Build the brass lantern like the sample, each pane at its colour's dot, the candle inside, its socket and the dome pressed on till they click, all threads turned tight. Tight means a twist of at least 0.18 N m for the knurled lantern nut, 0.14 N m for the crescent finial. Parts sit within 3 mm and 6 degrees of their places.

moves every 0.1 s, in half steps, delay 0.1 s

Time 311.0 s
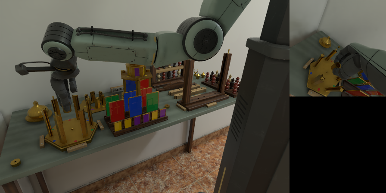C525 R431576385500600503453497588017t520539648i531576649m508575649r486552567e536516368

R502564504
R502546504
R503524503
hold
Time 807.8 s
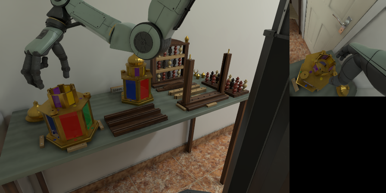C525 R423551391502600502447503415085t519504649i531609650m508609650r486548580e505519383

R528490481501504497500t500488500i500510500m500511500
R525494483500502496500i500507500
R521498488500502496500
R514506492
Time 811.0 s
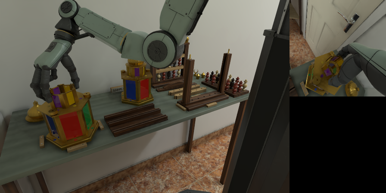C525 R430560387505600502445505417088t520504649i531612650m508611650r486549578e514524377

R500500500t501536497i498481500m500481498r500500497
Ri498481500m500481498r500500497
Rr500500497
Rr500501497
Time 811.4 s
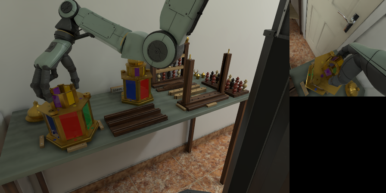C525 R430560387505600502444505417087t520504649i532611650m507609650r487549574e515524377

Rr500501497
R500498500
R500494500r500501497
R500492500
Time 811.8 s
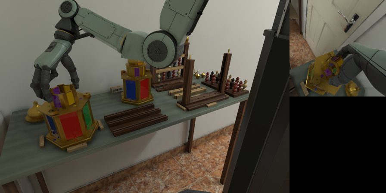C525 R430560386506600502444505417087t520504649i532611650m507609650r486550571e515524377

R500492500
R499490498m501482498r500501498
R497488499
R496488498
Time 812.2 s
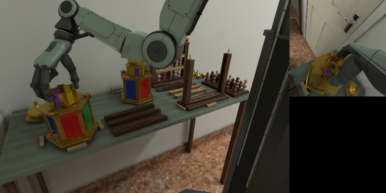C525 R430560386506600502445505417087t520504649i532611650m507609650r486551568e514524377

R496488498
R496488498
R496488498
hold
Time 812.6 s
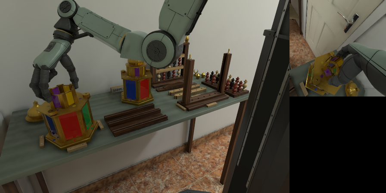C525 R430560386506600502445505417087t520504649i532610650m507609650r486551567e514524377

hold
hold
R500486500
hold
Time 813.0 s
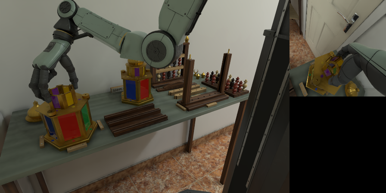C525 R429560386505600502445505417087t520504649i532610650m507609650r486551567e514524377

hold
R503488501501500502500
R505488501499500503500
R508490502499500503500
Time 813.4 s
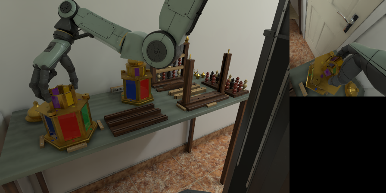C525 R430560386504600502444504417087t520504649i532610650m507609650r486551567e514524377

R508492502500498504500
R508492502500498504500
R505494501499498503500
R505496501499498503500
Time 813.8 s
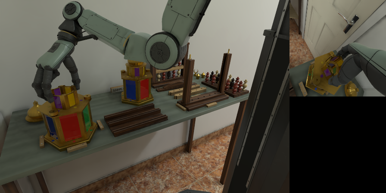C525 R431561387501600501445501416087t520504649i532610650m507609650r486551567e517525377

R505496501499500503500
R505500501
hold
R504502500
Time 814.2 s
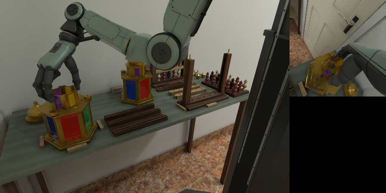C525 R431561387500600500445500416086t520504649i532610650m507609650r486551567e518525377

hold
hold
hold
hold
R503502501t501519500i499491501m501491500
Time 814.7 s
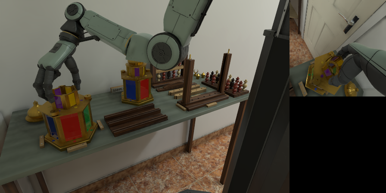C525 R431561387500600501445500416086t519504649i532610650m507609650r486551567e518525377

Rt501500500i500499500m500499500
Rt500499500i500501500m500501500
hold
Rt500499500i500501500
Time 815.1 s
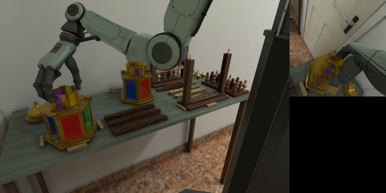C525 R432562387500600500445500416091t519502649i533612650m507611650r486551567e518525377

Rm500501500
Rt500495500i500504500m500505500r500500501
Rt500492500i499508500m501509500r500498506
Rt500491500i498506501m501510500
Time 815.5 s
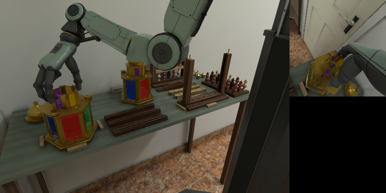C525 R432562387500600500445500416097t519499649i533615650m507615650r486551568e518525377

Ri498504500m501506500r500499506
Rt500497500m501502500r500499507
hold
hold
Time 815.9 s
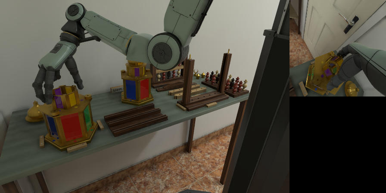C525 R432562387500600500445500416112t519490648i531621650m508622650r487549577e518525377

Rr500500502
hold
hold
R500494500
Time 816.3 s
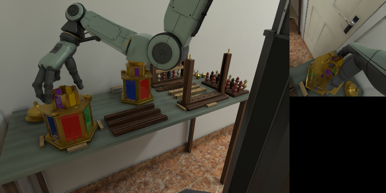C525 R432562387500600500445500416112t519491649i531621650m508622650r487548580e518525377

R500482500
R500468500t500504500i500496500m500497500
R500458500t500507500i500493500m500494500
R490462503t500510500i500490500m500491500
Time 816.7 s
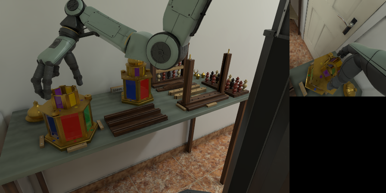C525 R432557387500600500445500416107t519493649i531618650m508621650r487548580e517525377

R472474511t500510500i500490500m500489500
R455494519499498498500t500511500i500490500m500489500
R447518521499496498500t500511500i500490500m500489500
R448530523502496499500t500511500i500490500m500489500
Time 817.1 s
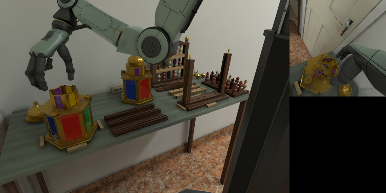C525 R425553390500600500446500416081t519506649i531605650m508607650r487548580e511522381

R455532521503496501500t500511500i500489500m500489500
R465530520501496502500t500510500i500489500m500489500
R474528519501496502500t500510500i500489500m500489500
R487522517t500509500i500489500m500489500
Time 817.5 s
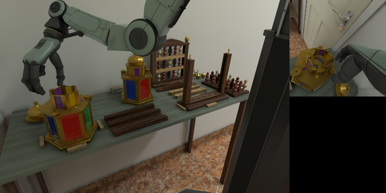C525 R416560395501600500449501414054t519520649i531592650m508593650r486548580e502517385

R500518512t500509500i500495500m500489500
R507512505t501508500i500495500m500495500
Rt501503500i500497500m500496500
Rt500499500i500499500m500499500
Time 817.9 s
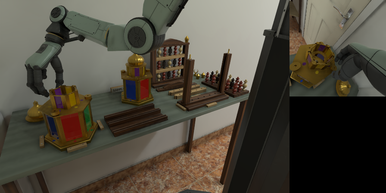C525 R415564397501600501450501414033t519530649i531583650m508582650r487548580e501516386

Rt500506498i500496499m500495498r500500498
R500500500500498500500t500501500i500499500m500500499r500500499
R500500500t500504499i500498499m500498499
Rt501509498i500495499m500496499r500500498
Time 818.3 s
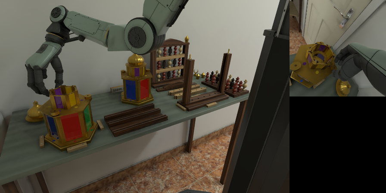C525 R415564397500600501450501413028t520532648i531580650m508579649r487548579e501516386

Rt500499501i500501501m500501501r500500501
Ri500502501
hold
Rt500498500
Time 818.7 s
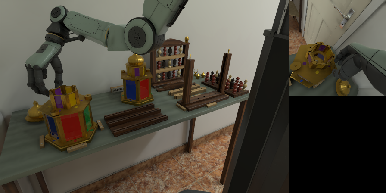C525 R415564397500600501450501413029t519532649i531580650m508580650r487548579e501516386

R500504500t500498500i500502500m500502500
R500510500502498499500
R500514500502496499500
R500514500500494500500
R500514500500494500500
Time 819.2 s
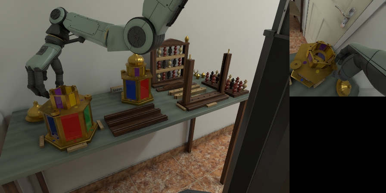C525 R415566397501600502452502413032t519531649i531582650m508582650r486548580e501516386

R500512500500496500500
R502508499
R502504499
hold
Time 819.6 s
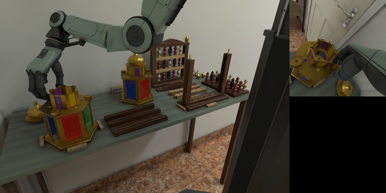C525 R415568397501600501454502411033t519530649i531582650m508582650r486548580e500516386

Rt500503500i500498500m500498500
Rt500506500i500495500m500495500
Rt500506500i500494500
Rt500505500i500494500m500495500
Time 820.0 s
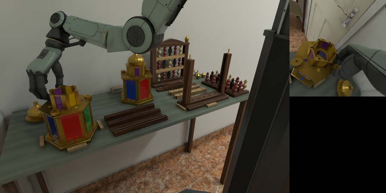C525 R415568397501600501454502411025t519534649i531579650m508579650r486548580e500516386

Rt500505500i500494500m500495500
Rt500500499i500494500m500495500
Ri500494500m500495500
Rt501509498i500496499m500497499
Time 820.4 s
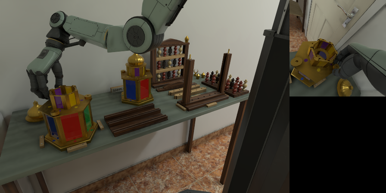C525 R415568397501600501454501411018t519536649i531573651m508574650r486548580e500516386

Rt502524493i498491496m499492495r500500497
Rt504537486i497486493m499486492r500500496
Rt505539484i497483493m499484492
Rt505537484r500500497
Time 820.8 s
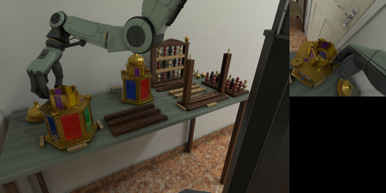C525 R416568397501600501454502411014t519539648i531571650m508573649r487548576e500516386

Rr500500497
Rr500500497
Rr500501497
R499500498500502500500r500501497
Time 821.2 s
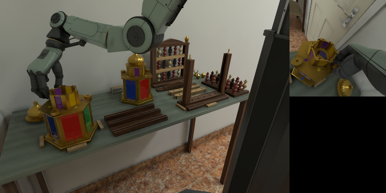C525 R416568397501600501454502411013t519540648i531571650m508573649r487549573e500516386

R499500498500506500500
R499500498500508500500r500501497
R498500497500508500500
R498500497500508500500
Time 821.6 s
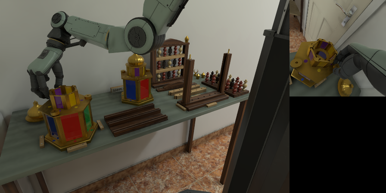C525 R416568397501600501450502413013t519540648i531571650m508573649r486550569e501516386

R499500498500508500500r500502499
R497500499500508500500
R496500498500508500500
R498498497501508502500
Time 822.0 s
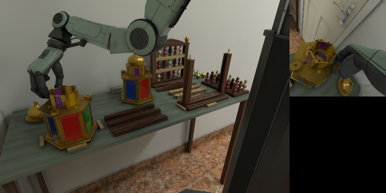C525 R416568397501600501446502416013t518540648i532571650m508573649r486552568e503517385

R497498499501508502500
R496500498500508500500
R496500498500508500500
R497498499500508500500t508536484i496483493
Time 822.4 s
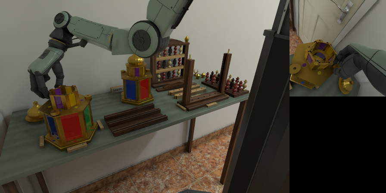C525 R416568397501600501441502419013t517540648i531570649m508573649r486552568e504518384

R497498499500510500500
R497500499501510502500
R497498499501508502500t510536485m499483492
R496498500500508500500
